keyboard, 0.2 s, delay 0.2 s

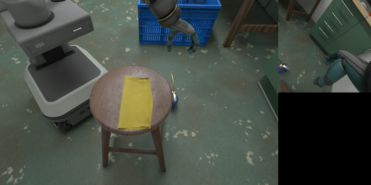R 129 331 426, -1 100 -2, 100 0 -6, 54, tips 13 6 104, 17 73 105, 3 73 105. Camera 879, -2 80 60, 100 3 0

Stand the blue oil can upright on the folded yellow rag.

> d12 f41 w29 q1 l3
